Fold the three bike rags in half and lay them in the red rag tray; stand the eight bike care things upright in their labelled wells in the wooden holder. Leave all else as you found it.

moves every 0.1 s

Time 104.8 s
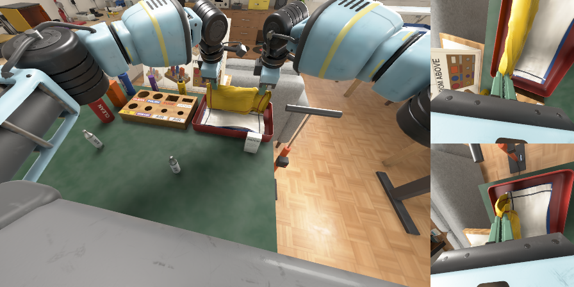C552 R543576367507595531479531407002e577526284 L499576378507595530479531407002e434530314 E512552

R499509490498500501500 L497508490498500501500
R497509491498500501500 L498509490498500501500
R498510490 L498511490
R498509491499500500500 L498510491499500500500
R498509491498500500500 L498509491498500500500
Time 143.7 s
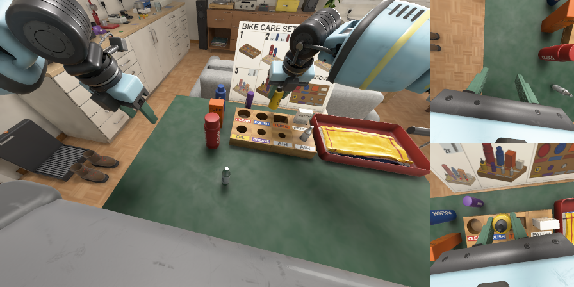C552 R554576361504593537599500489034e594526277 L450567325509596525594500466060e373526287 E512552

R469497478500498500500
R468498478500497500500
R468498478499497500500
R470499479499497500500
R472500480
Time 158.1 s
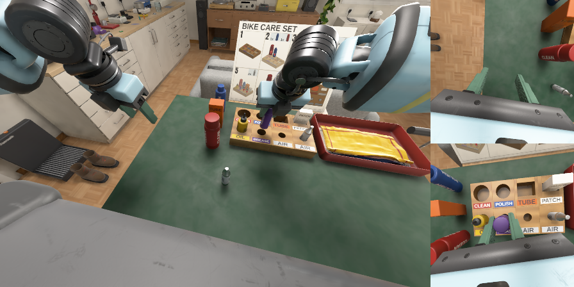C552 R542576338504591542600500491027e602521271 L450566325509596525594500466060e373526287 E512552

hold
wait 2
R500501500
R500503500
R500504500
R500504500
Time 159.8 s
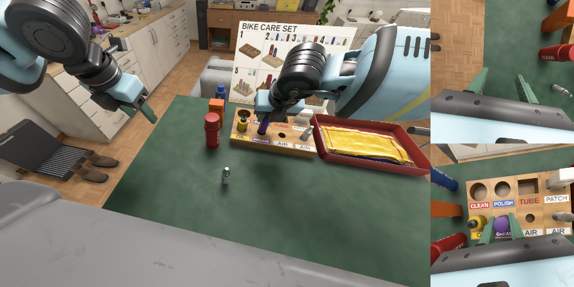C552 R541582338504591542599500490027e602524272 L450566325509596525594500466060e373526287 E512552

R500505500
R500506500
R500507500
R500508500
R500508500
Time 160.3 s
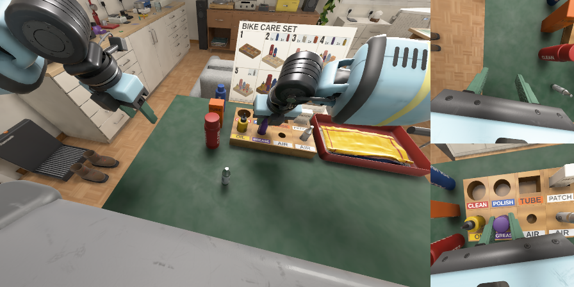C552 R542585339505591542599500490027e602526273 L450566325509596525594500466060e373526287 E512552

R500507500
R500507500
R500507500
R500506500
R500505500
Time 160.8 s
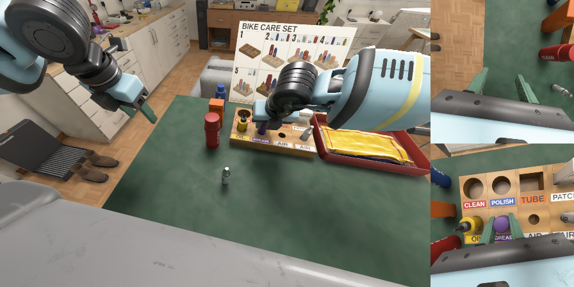C552 R542589339504591542599500490027e602528273 L450566325509596525594500466060e373526287 E512552

R500504500
hold
hold
R500501499500500500515
R500500499
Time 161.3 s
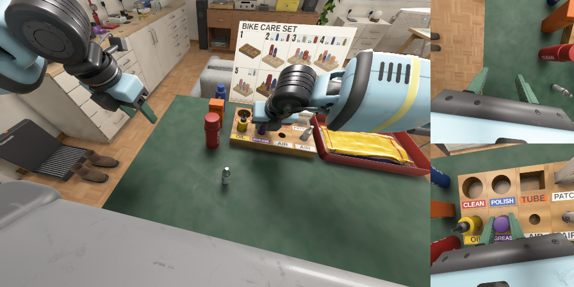C552 R542590339504590542599500490028e602529273 L450566325509596525594500466060e373526287 E512552

R500500500
hold
hold
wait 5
R500498500
R500496500
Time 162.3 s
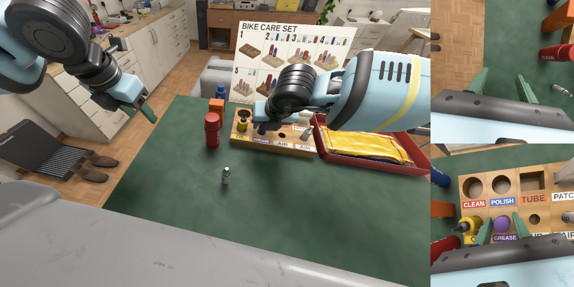C552 R541589338504590542599500490042e602528273 L450566325509596525594500466060e373526287 E512552

R500492500e501493499
R500489500e500492498
R500485500e500491498
R500482500e499489498
R499479501e499489498
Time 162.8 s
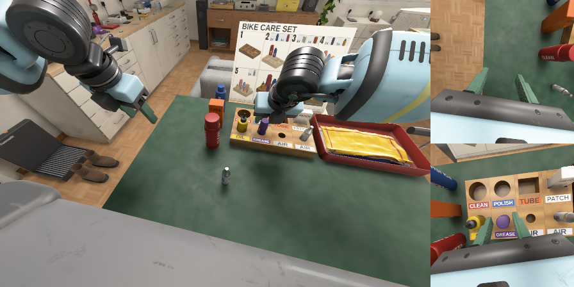C552 R542583339504590542599500490042e602524272 L450567325509596525594500466060e373526287 E512552

R498478502500500500504
R495478503
R491478505499500500508
R487479507
R482482509499500500505
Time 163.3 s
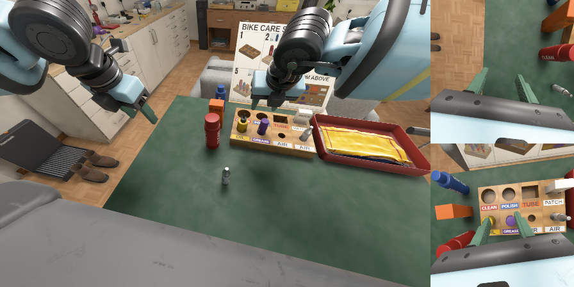C552 R538571341504591542599500490051e598519274 L450567325509596525594500466060e373527287 E512552

R477487511499501500500
R473492512499502500506
R470496514498502500500
R468499514497502500505
R466501514497502501500
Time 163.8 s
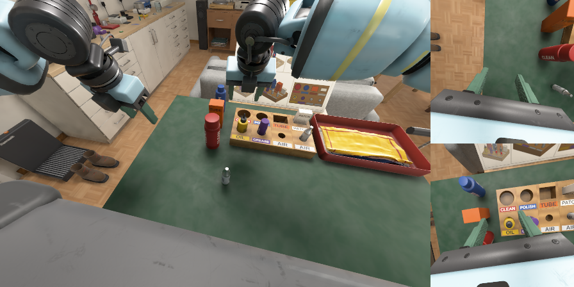C552 R521567349505593537599500486067e580518281 L450567325509596525594500466060e373526287 E512552

R467501514498502501504
R470503513498502500500
R473506511
R478508509499501500500
R483510507
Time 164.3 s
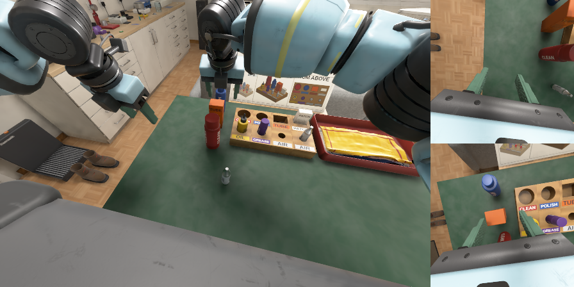C552 R507570355506594534599500484071e561521285 L450567325509596525594500466060e373526287 E512552

R487511504
R491510503
R495506502
R497504501
hold
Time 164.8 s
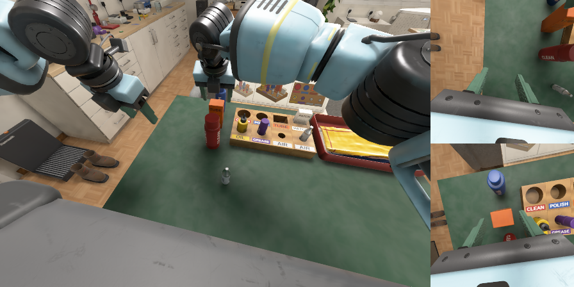C552 R502574356506594534599500484071e555524286 L450567325509596525594500466060e373526287 E512552

hold
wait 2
R500501500
R500503501500501500500
R500507502
R499509502500501500497
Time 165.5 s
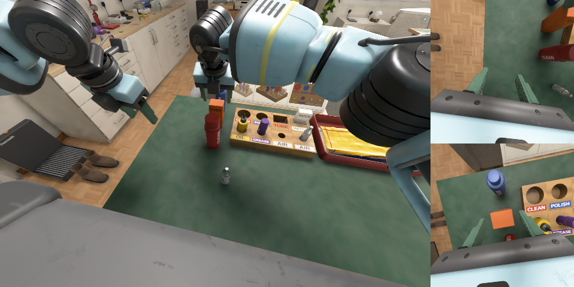C552 R502575357506594534598500483071e555525286 L450567325509596525594500466060e373527287 E512552

R499511501500501500497
R499512501
R500513501
R500513501
R500511500
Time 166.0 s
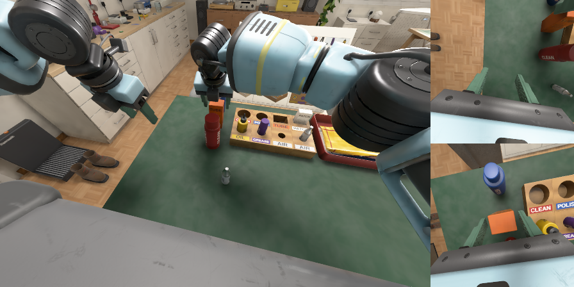C552 R502582358507594534598500482068e554529287 L450567325509596525594500466060e373527287 E512552

R500509500500500500497
R500507500
R500505500
hold
hold
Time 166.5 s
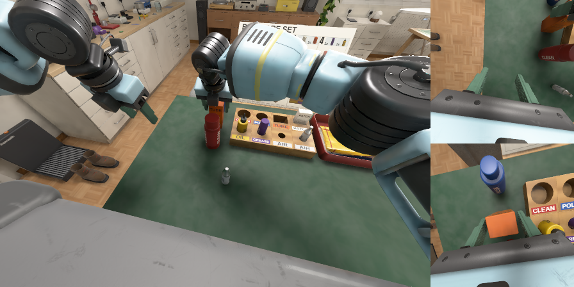C552 R502586358507594534598500482065e554530287 L450567325509596525594500466060e373527287 E512552

hold
hold
R500500500500500500496
hold
R500500500500500500496
hold
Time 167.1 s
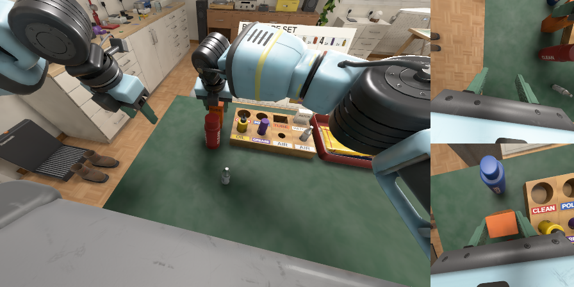C552 R502586358507594534598500482057e555530287 L450567325509596525594500466060e373527287 E512552

R500500500500500500496
hold
R500500500500500500496
hold
R500500500500500500496
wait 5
R500498500
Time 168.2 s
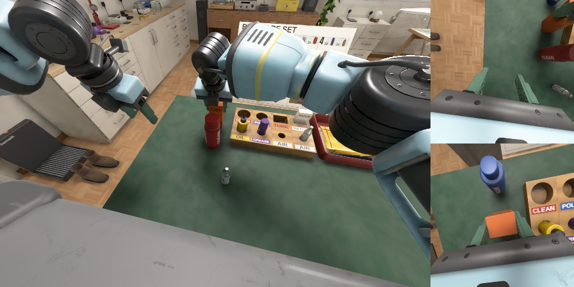C552 R502586358507594534598500482050e555530287 L450567325509596525594500466060e373527287 E512552

R500495500
R500491500
R500488500
R501483501
R503479502
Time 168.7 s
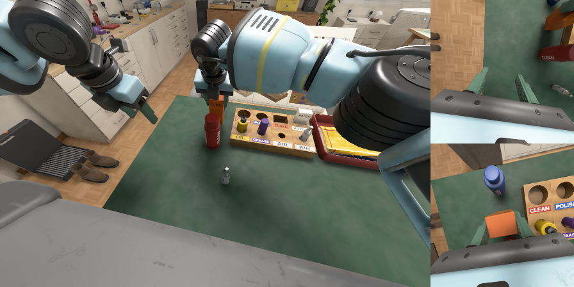C552 R502579358507594533598500482050e554528286 L450567325509596525594500466060e373527287 E512552

R507478503
R512479503
R518482503
R524485504500501500500
R530490505
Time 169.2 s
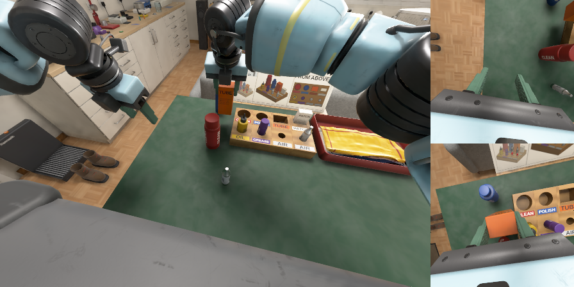C552 R512569360507594534598500481050e559523285 L450567325509596525594500466060e373527287 E512552

R535493504500501500500
R538495503
R539496501500501500500
R539498499e532495492
R539499498500501500500
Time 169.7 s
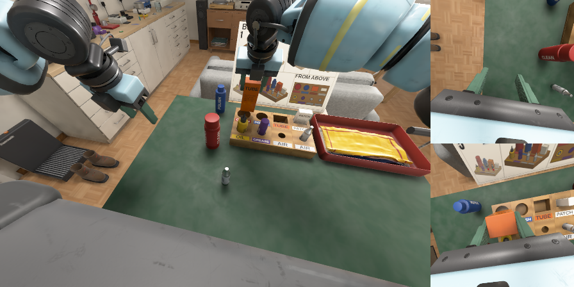C552 R531567360507594534598500480050e576521283 L450567325509596525594500466060e373526287 E512552

R539499496
R540499495500501500500
R539500495
R536501495499501500500
R532502495
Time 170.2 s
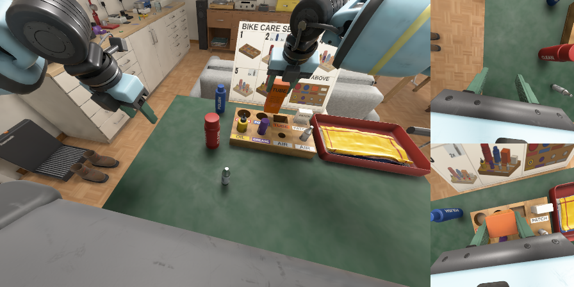C552 R552567357507594533598500478050e592521277 L450567325509596525594500466060e373526287 E512552

R528502495500501500500
R522502496
R516503497
R510503498
R505502499
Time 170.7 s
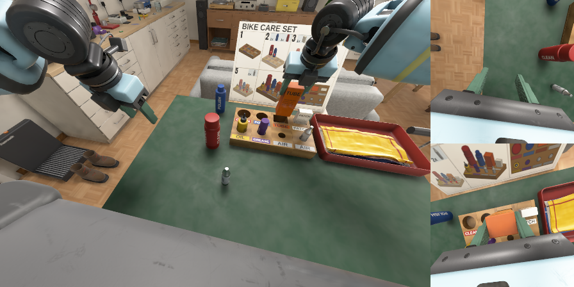C552 R563569355508594533597500477050e600522273 L450567325509596525594500466060e373526287 E512552

hold
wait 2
R500500500
R500501500
R500502500
R500503499
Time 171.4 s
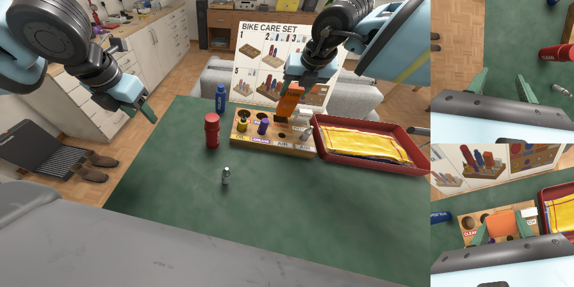C552 R564569355508594533597500477050e601522272 L450567325509596525594500466060e373526287 E512552

R500504499
R500504500
R500504500
R500504500
R500504500
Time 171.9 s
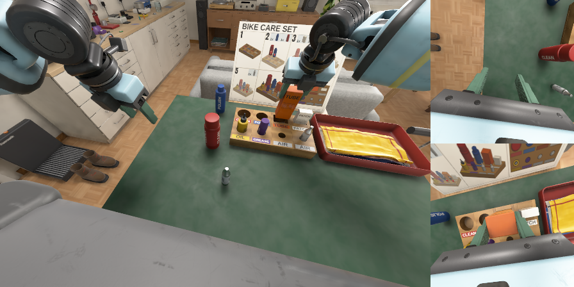C552 R564572355508594533597500477050e601523273 L450567325509596525594500466060e373526287 E512552

R500504500
R500504499
R500504499
R500504500
R499504500
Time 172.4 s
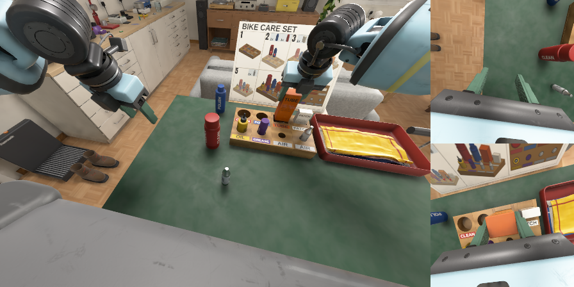C552 R564575355508594533597500477050e602525273 L450567325509596525594500466060e373526287 E512552

R499504500
R500505500
R500506500
R500507500
R500507500
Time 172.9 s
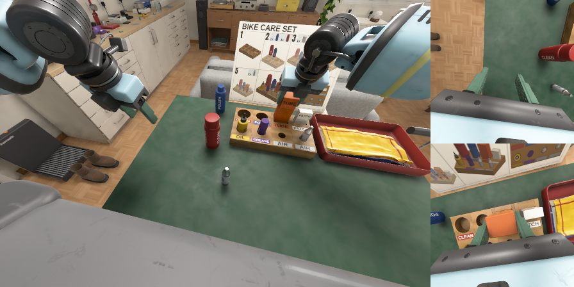C552 R564578355508594533597500477050e602526273 L450567325509596525594500466060e373526287 E512552

R500507500
R500507500
R500507500
R500507500
R500507499
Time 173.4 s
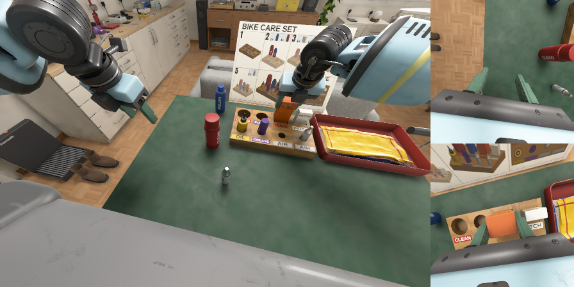C552 R564582355508594533597500477050e602528273 L450567325509596525594500466060e373526287 E512552

R500505499
R500503500
hold
hold
R500500500500500500510
hold
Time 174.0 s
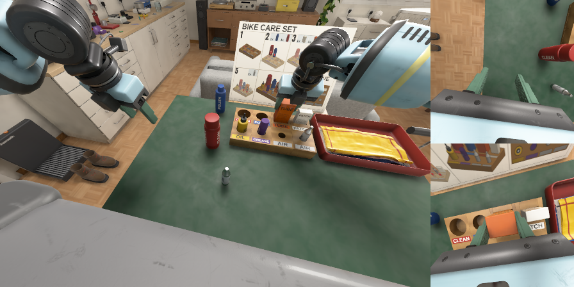C552 R564583355508594533597500477050e602529273 L450567325509596525594500466060e373526287 E512552

hold
hold
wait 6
R500498500
R500495500
R500491500
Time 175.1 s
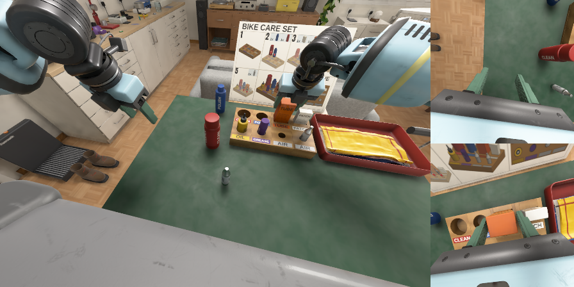C552 R564582355508594533597500477060e602529273 L450567325509596525594500466060e373526287 E512552

R500488500
R500484500
R500481500e498487498
R499480498 L501500502
R498481494 L503499504
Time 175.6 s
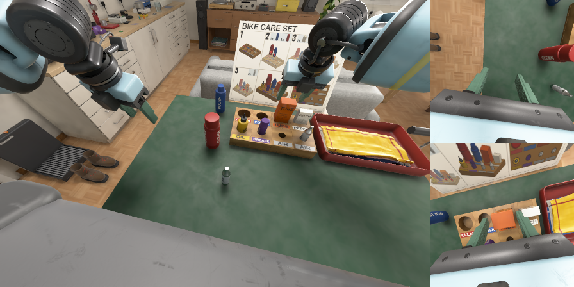C552 R563573354508594533597500477060e602523272 L450566326509596525594500466060e374526287 E512552

R496482488 L506499507
R493485483500500500496 L509499510
R489489477499499500500 L513499514
R485492472499498500497 L517500518501501500500
R481496469499498500500 L521500522501503500500
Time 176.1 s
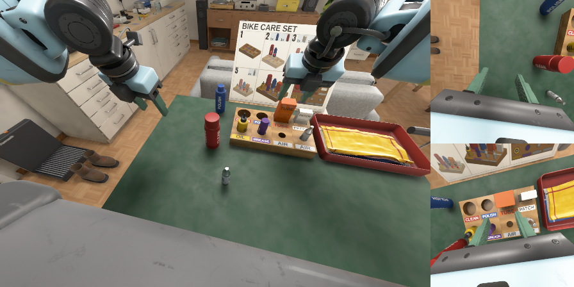C552 R558565344507594533598500479054e605518268 L456566332509596525594500465060e380525293 E512552

R478500468498497500500 L524500524501504499500
R474502467497495500500 L527501526501504499500e524494517
R472503467496495500497 L528501527502504499500
R471505467496495501500 L530500528502505499500
R471506466496494501500 L530502528502505499500
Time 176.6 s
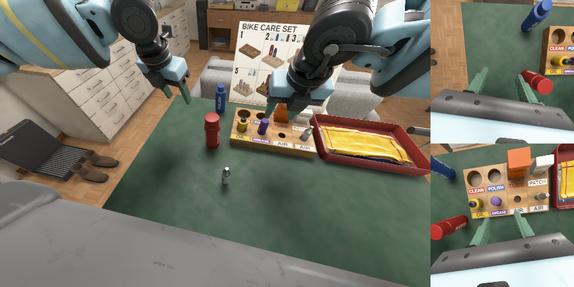C552 R544567326504596529599499487051e605517268 L471566347513596526590499457060e394524303 E512552

R472505466496494500500e492494503 L530501528502505499500
R471505467496495500497 L530501527502505499500
R471505467497495501500 L529500527503505499500
R472505467497494501500 L529501528503504499503e532500511
R473506468496495500500 L529502527502504499500e534499510
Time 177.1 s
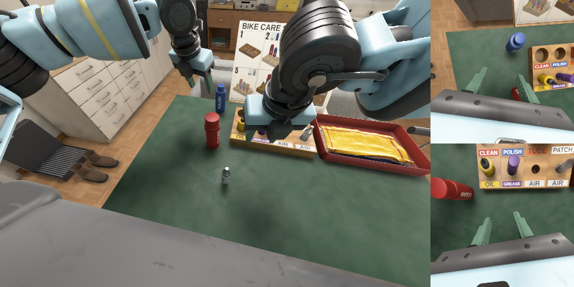C552 R526570306501597523600500499048e600514270 L490567363517595528586500449063e412524310 E512552

R473507471496495500500 L527503525502504499500
R474509477497496501500 L524505523502504499500
R476511482498496501497 L521507520501504500500
R478513488498497500500 L517507517501503500500
R480515492499498500500 L514509515
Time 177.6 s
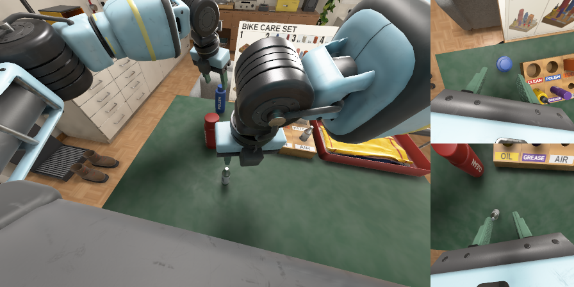C552 R512576296499598518600500505045e589515276 L501571374519594528582500443063e428527314 E512552

R484513496499498500500 L510509512501501500500
R488511498 L508507509
R492508499 L505505506500501500500
R495505499 L503503503
L501501502
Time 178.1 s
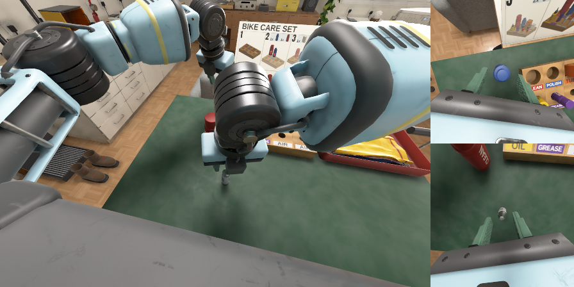C552 R507581294499598517600500507045e584518280 L505574378520594527581500442063e435530314 E512552

hold
L500500500
hold
hold
R500501500e500497499 L500501500
R500503500500499500497 L501502501500500500497
